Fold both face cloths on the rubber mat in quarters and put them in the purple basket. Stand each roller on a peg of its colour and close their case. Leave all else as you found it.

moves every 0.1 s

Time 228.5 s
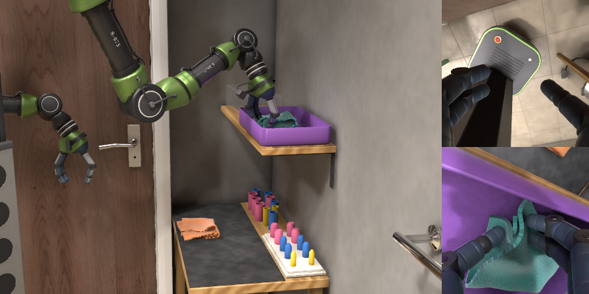C514 R531585659510596526438486577022t500480643i512520645m488520645e448562615 L388632672500600500598500481055t500537645i512464647m488464646e290561649

R496500500504507499500t500495502i500504501m500503501
R496500499504507499500i500502501m500502501
R496500499503508499500t500503500i500497500m500497500
R496500500503509499500t500509497i500493498m500492498
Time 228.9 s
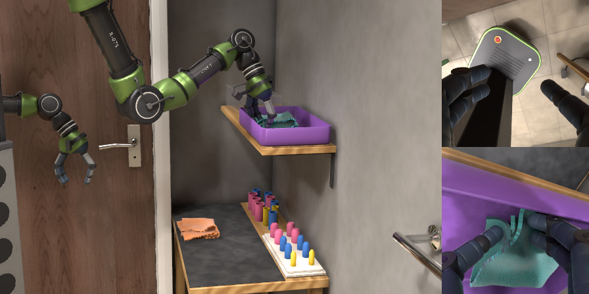C514 R530585659514595529445483582024t500479644i512520646m488521646e446563614 L388632672500600500598500481055t500537645i512464647m488464646e290561649

R496500500503510499500t500512496i500490497m500489497
R496500500503510498500t500510496i500491497m500490497
R496499500502511498500t500507498i500493499m500492498
R496499500502512498500t500506499
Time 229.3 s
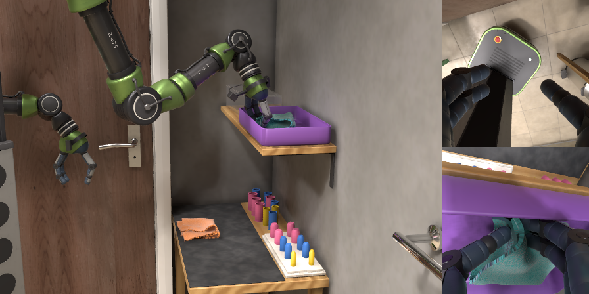C514 R529585660520593530455482588009t500487642i512512644m488515645e445563613 L388632672500600500598500481055t500537645i512464647m488464646e290561649

R496499500503513498500m500494499
R496499499503513498500t500507498i500495499m500493498
R497499499502509499500m500492498
Rt500507498i500494499
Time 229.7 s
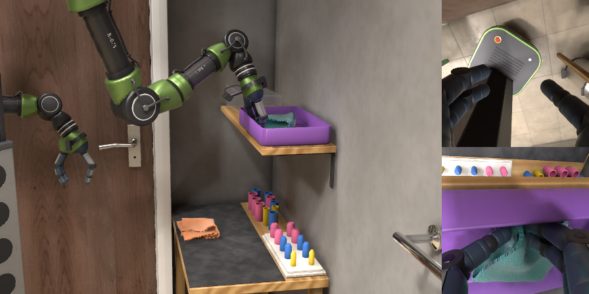C514 R528584660526592529467480592007t500488643i512512645m488514645e443564613 L388632672500600500598500481055t500537645i512464647m488464646e290561649

R499499500500502500500i500495499
Rt500506498i500496499m500493498
Rt500504499i500497499m500494499
R499500499t500502500i500499500m500496499
Rt500501500i500500501m500497499
Rt500500501i500501501m500498500
Rt500500501m500499500
Rt500500501
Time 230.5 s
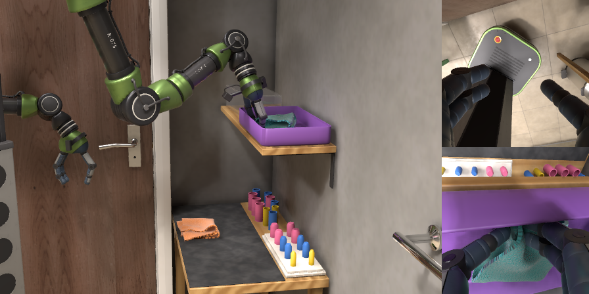C514 R528584660526592529468480593010t500486645i512513646m488515647e443564614 L388632672500600500598500481055t500537645i512464647m488464646e290561649

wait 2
R499499500501499500500t500499500
R499497500t500498500i500502500m500501500
R500493501500497499500t500495500i500506500m500504500
R501488501499495499500
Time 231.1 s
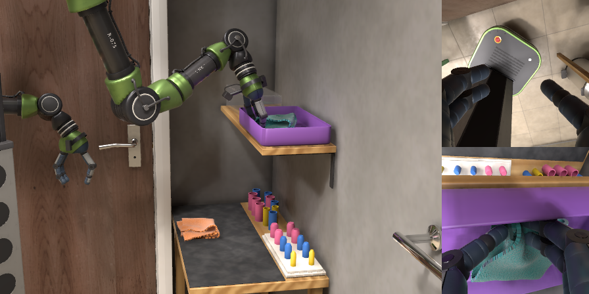C514 R528583660526592530466480592017t500482645i512516646m488517647e443564613 L388632672500600500598500481055t500537645i512464647m488464646e290561649

R503483501498493498500t500493500i500507500m500506500
R503481500496491499500t500496500m500504500
R504480499494490499500t500495500i500505500m500504500
R505480499493490499500t500496500i500504500m500504500
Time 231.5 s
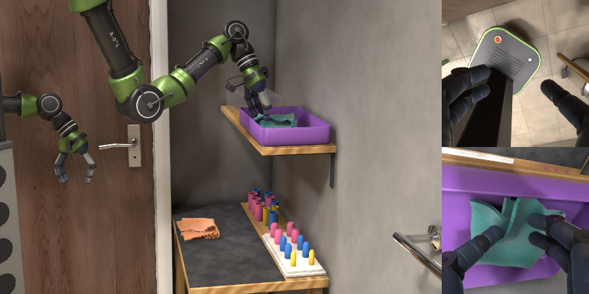C514 R529577660524593528456485589028t500476645i512522646m488522647e446562615 L388632672500600500598500481055t500537645i512464647m488464646e290561649

R505479500492489499500t500496500i500504500m500504500
R505480500491487499500t500496500i500504500m500504500
R506480500490484499500t500496500i500504500m500504500
R506481499489482499500t500496500i500504500m500504500
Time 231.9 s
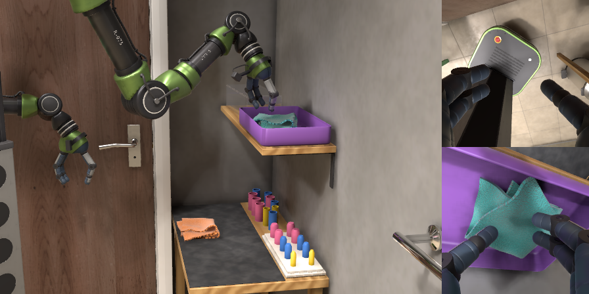C514 R532571660521596521442494581038t500471645i512527646m488527647e449560618 L388632672500600500598500481055t500537645i512464647m488464646e290561649

R505482498488481499500t500497500i500504500m500504500
R505484498487481500500t500496500i500504500m500504500
R504486498487481500500i500504500m500504500
R505487498488481501500t500496500i500504500m500504500
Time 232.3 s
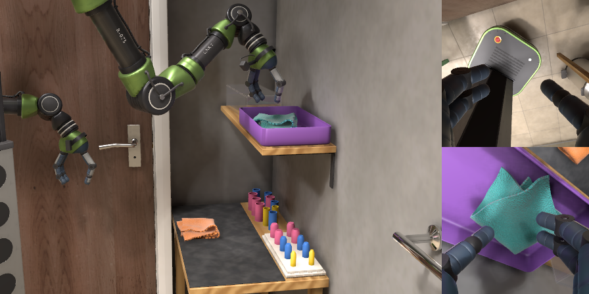C514 R534565660517598511425506566046t500467645i512531646m488531647e452558621 L388632672500600500598500481055t500537645i512464647m488464646e289561649

R504489498489482501500
R503490498491484501500i500502500
R502492498493488501500
R501495498496492501500m500501500
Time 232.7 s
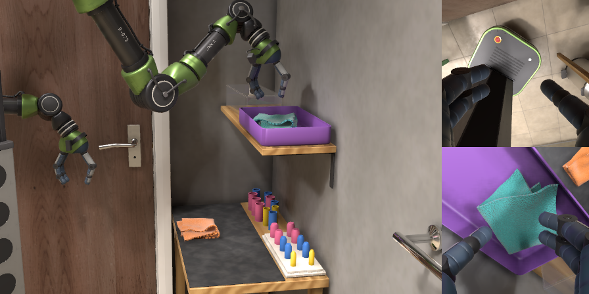C514 R535562659514599503414510551051t500465645i512533646m488533647e454557623 L388632672500600500598500481055t500537645i512464647m488464646e289561649

R500497499498495500500
R499499499499498500500
hold
hold
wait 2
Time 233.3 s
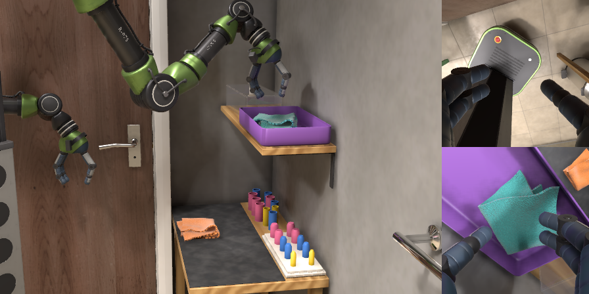C514 R535562659513599502413511548051t500465645i512533646m488534647e455556623 L388632672500600500598500481055t500537645i512464647m488464646e289561649

hold
R499498499
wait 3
R497499499500499500500
R495499498500497500500
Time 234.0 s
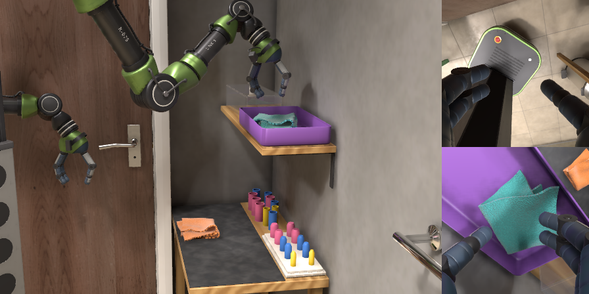C514 R535562659513599502413511548051t500465645i512533646m488534647e455556623 L388632672500600500598500481055t500537645i512464647m488464646e289561649

R490499496499495501500
R486498494499492502500t500499500i500501500
R481498493498490502500
R479497492498488502500
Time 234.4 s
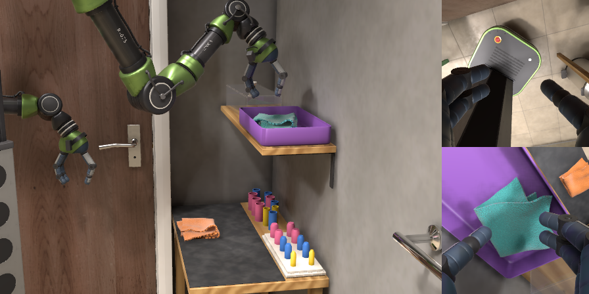C514 R531562657512599502409510541052t500465645i512534646m488534647e452558621 L388632672500600500598500481055t500537645i512464647m488464646e289561649

R477498492498487503500
R478497491498487503500m500501500
R477498491499486503500
R478498491499487503500
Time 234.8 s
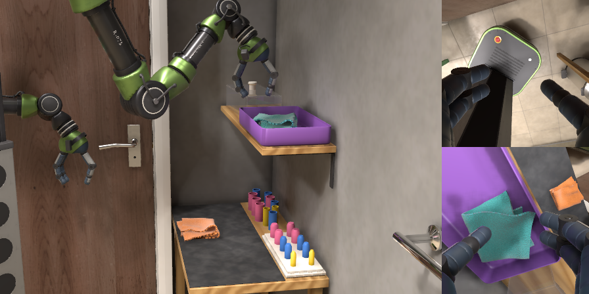C514 R523561655508600501404508526052t500465645i512534646m488534647e448561618 L388632672500600500598500481055t500537645i512464647m488464646e289561649

R479498492499488502500
R482498493499489502500
R486499494499491502500
R490499496
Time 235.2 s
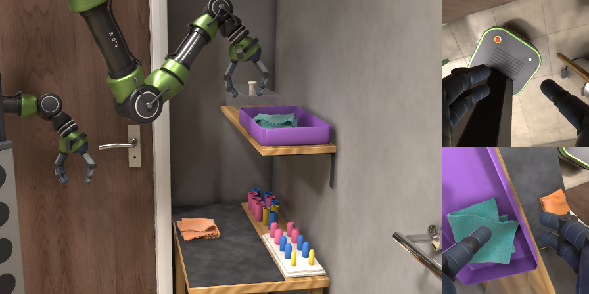C514 R517561653506600501401506512052t500465645i512534646m488534647e445563615 L388632672500600500598500481055t500537645i512464647m488464646e290561649

R494499497500497501500
hold
hold
hold
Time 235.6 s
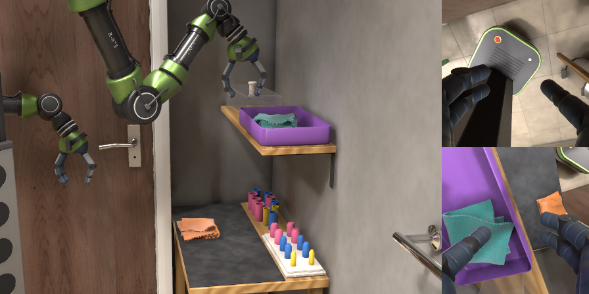C514 R516561652505600501401505510052t500465645i512534646m488534647e444563615 L388632672500600500598500481055t500537645i512464647m488464646e290561649

R495499500
R490500500500499500500t500499500i500501500m500501500
R480501500499498500500
R470503501499496500500
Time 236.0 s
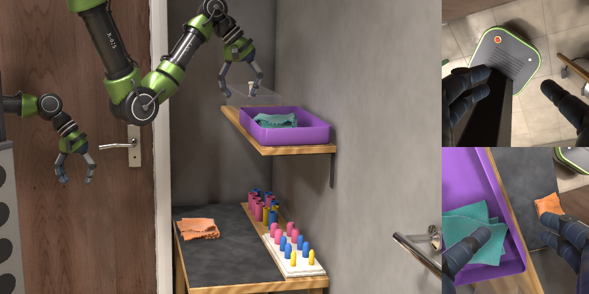C514 R512561652505600500400505508053t500464645i512535646m488535647e442564614 L388632672500600500598500481055t500537645i512464647m488464646e290561649

R461506503500495501500
R456510505500495501500
R458517510500495502500
R464524516499495502500
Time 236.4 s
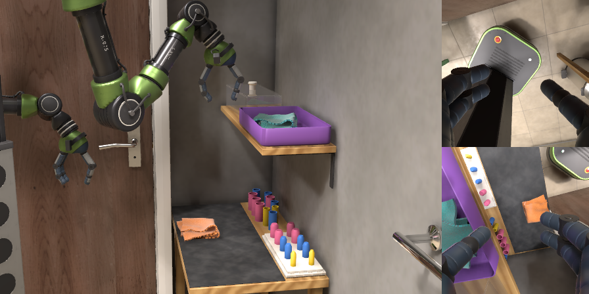C514 R498565655504600500400504502054t500464645i512535646m488535647e433567610 L387632672500600500598500481055t500537645i512464647m488464646e290561649

R473532520499495502500
R480537522500496502500
R484540521500497502500
R487541521500497502500
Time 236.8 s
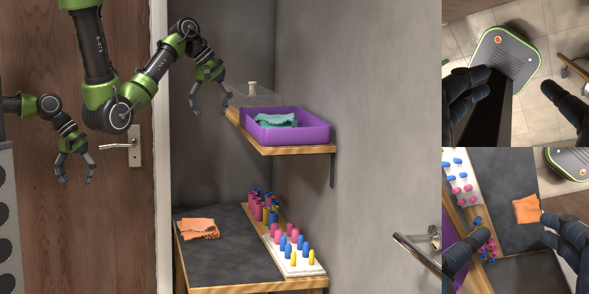C514 R491578663502600499400502498054t500464645i512535646m488535647e427568607 L388632672500600500598500481055t500537645i512464647m488464646e290561649

R488542520
R490543520501498502500
R491543520501498502500
R493543521501498502500
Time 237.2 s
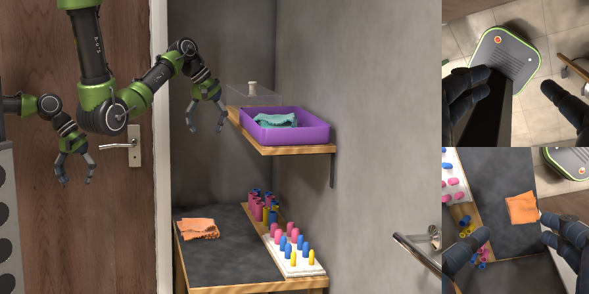C514 R488593670499600499400499495054t500464645i512535646m488535647e424569605 L387632672500600500598500481055t500537645i512464647m488464646e290561649

R494543522500498502500
R495543522
R496542523500499502500
R497542523500499503500
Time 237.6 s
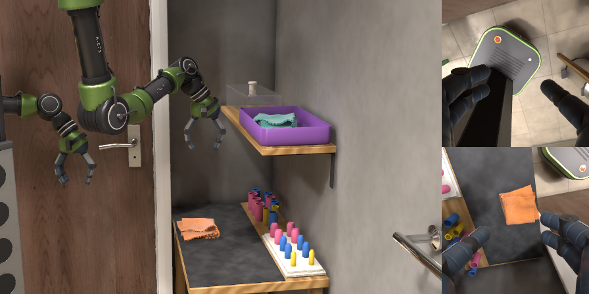C514 R487608678497600498400497494054t500464645i512535646m488535647e424569606 L388632672500600500598500481055t500537645i512464647m488464646e290561649

R498542522501499503500
R499542522501498503500
R500542522501498503500
R501542522501499503500
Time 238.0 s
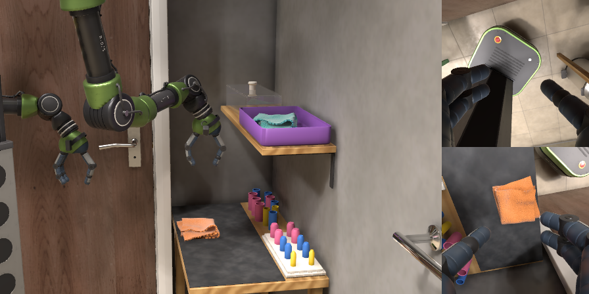C514 R487623686493600499401492492054t500464645i512535646m488535647e427568611 L388632672500600500598500481055t500537645i512464647m488464646e290561649

R502540521501499503500
R502536520500500503500
R503530516500499503500
R503524513
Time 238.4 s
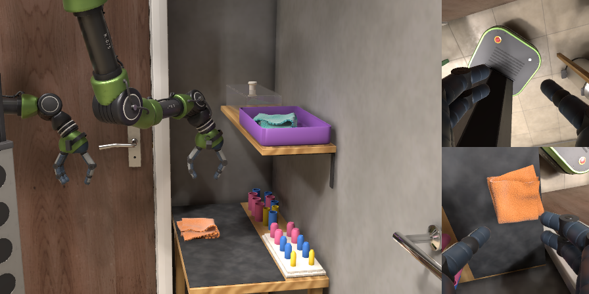C514 R487635693489599498401488491054t500464645i512535646m488535647e431565619 L388632672500600500598500481055t500537645i512464647m488464646e290561649

R502517509501500501500
R501511506
hold
hold
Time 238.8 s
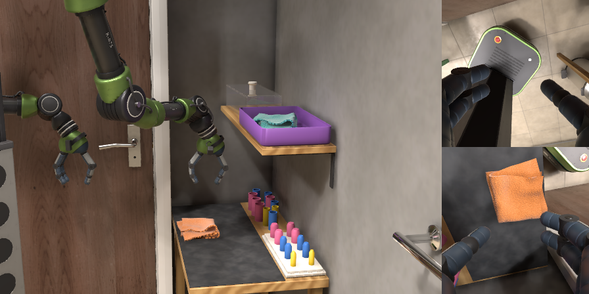C514 R488639695488599499401488491054t500464645i512535646m488535647e433564622 L387632672500600500598500481055t500537645i512464647m488464646e289561649

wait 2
R500501499 L500502499
R500507499e501507501 L500507499e501507500
R500515499e501515501 L500515499e500516500
R500523499e501523501 L500523499e500523500
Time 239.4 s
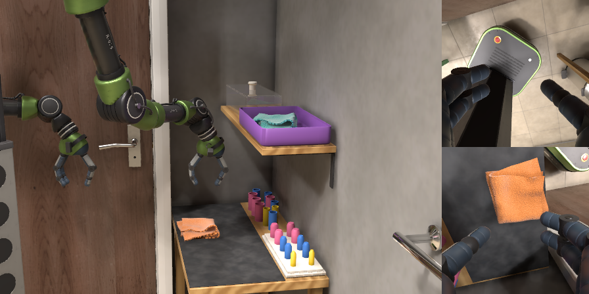C514 R488642695488599499401488491054t500464645i512535646m488535647e433566622 L388635672500600500598500481055t500537645i512464647m488464646e290563649

R500529499e501525502 L500530499e501526500
R500529499e501525501 L499529499e501526500
R499528499e501525501 L499529499e501526500
R499526500e501525501 L499526499e500526500
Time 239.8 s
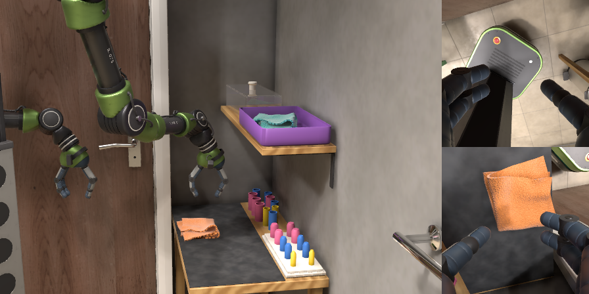C514 R488652695488599499401488491054t500464645i512535646m488535647e433574622 L388645672500600500598500481055t500537645i512464647m488464646e290571649

R499526499e501526501 L500526499e501526500
R500524499e501526501 L500524499e500526500
R500524499e501526500 L500524500e500526500
R500524499e500526500 L500524500e500526500
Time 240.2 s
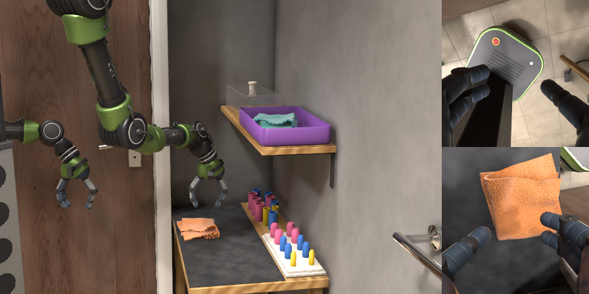C514 R488661695488599499401488491054t500464645i512535646m488535647e433583623 L388654672500600500598500481055t500537645i512464647m488464646e290580649

R499522499e500526500 L499522499e500526499
R499515499e500523499 L500516499e499523500
hold
R500502500
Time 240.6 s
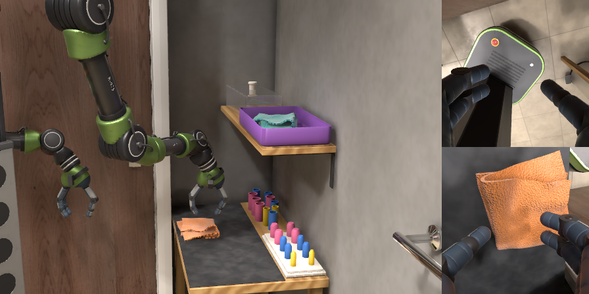C514 R488667695488599499401488491054t500464645i512535646m488535647e433591622 L388660672500600500598500481055t500537645i512464647m488464646e290588649

L499500499
hold
hold
hold
R501500499500500501500
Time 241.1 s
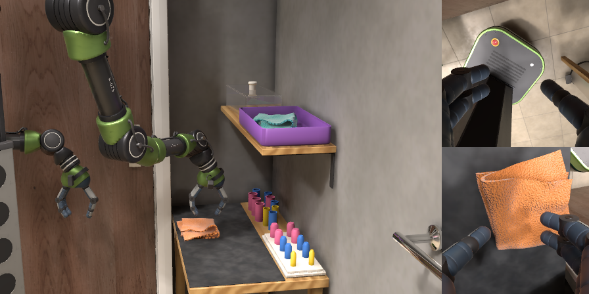C514 R488667695488599499401488491054t500464645i512535646m488535647e433591622 L388660672500600500598500481055t500537645i512464647m488464646e290588649

R502502500500499503500
R506505501500499505500
R508507502499499506500
R509510502499499507500
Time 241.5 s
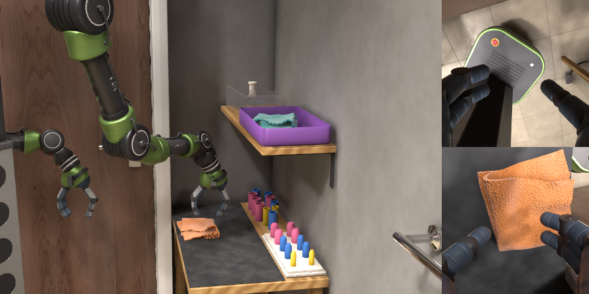C514 R490668696483599498402483490054t500464645i512535646m488535647e436590625 L387660672500600500598500481055t500537645i512464647m488464646e290588649

R509511502500499507500
R507513501500499505500
R504513501500499503500
R502514500
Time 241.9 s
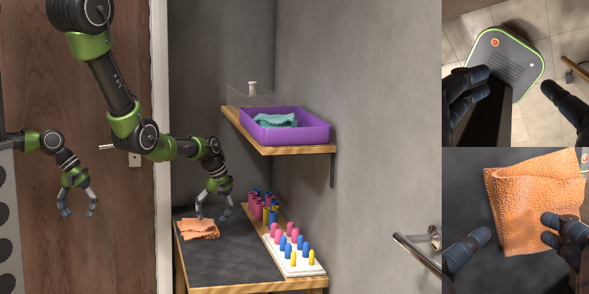C514 R492673697477597497403477489054t500464645i512535646m488535647e441587629 L388660672500600500598500481055t500537645i512464647m488464646e289588649

R500514499500500501500
R500512499
R500510499
R500507499
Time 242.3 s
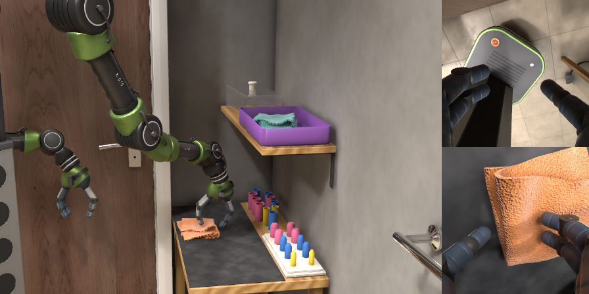C514 R492677697476597497404475489054t500464645i512535646m488535647e443585631 L388660672500600500598500481055t500537645i512464647m488464646e289588649

R500505499
R499502499t500504500i500497500m500497500
R498501499500500501500t500503500
R497500499500500502500t500503500i500498500
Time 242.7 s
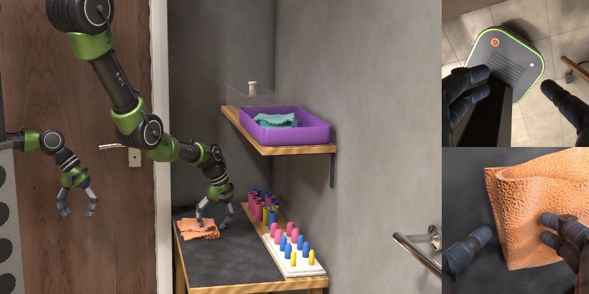C514 R492679696475597497404475489050t500466645i512533646m488534647e443585632 L388660672500600500598500481055t500537645i512464647m488464646e289588649

R497500499500500503500t500507499i500494499m500494499
R497499499500500503500t500501500i500499500m500499500
R497499499500500503500t500505499i500496500m500496499
R497499499500500503500t500502501i500498501m500497501
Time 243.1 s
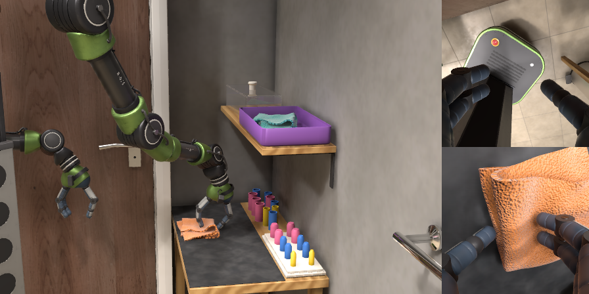C514 R491679696472596497405472489043t500470645i512530646m488531646e444584632 L388660672500600500598500481055t500537645i512464647m488464646e289588649

R497500499500500503500t500503500i500498500m500498500
R497500499499500503500t500508498i500494499m500493499
R497500499499500504500t500514496i500489498m500489498
R497499499499500504500t500513496i500489498m500489498
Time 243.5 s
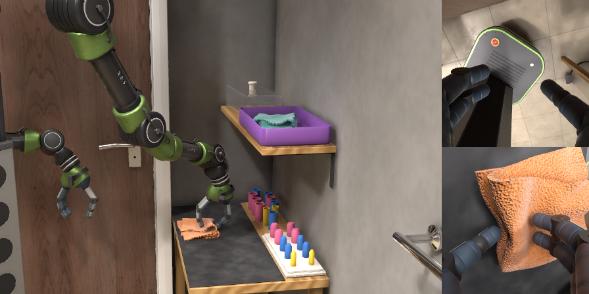C514 R490679696468595496406468489028t500478643i512524646m488524646e445583633 L388660672500600500598500481055t500537645i512464647m488464646e289588649

R497499499500500504500t500510497i500491498m500491498
R497499499500500504500t500507498i500492498m500492498
R497499499500500504500t500506500i500494499m500493499
R497499499i500495499
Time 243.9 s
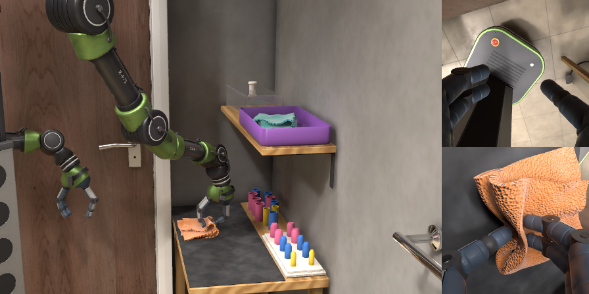C514 R489679696464593496407464489010t500488641i512515644m488515644e447582634 L388660672500600500598500481055t500537645i512464647m488464646e289588649

R497499499t500505499i500495499m500495499
R497499498t500505499i500494500m500494499
R497499499t500505499
R497499499i500494499m500493499
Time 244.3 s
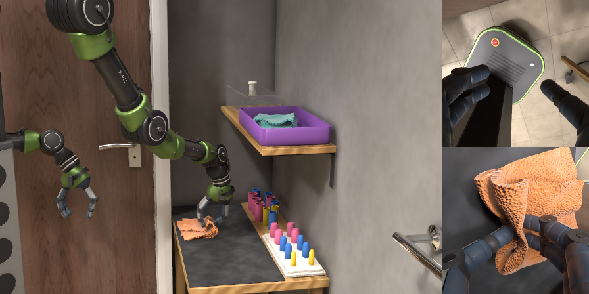C514 R489678696463593496408463489007t500489642i512513645m488514645e446583634 L388660672500600500598500481055t500537645i512464647m488464646e289588649

R497499499t500507498i500494498m500493498
Ri500493498m500492498
R498499499t500508498
Rm500492497
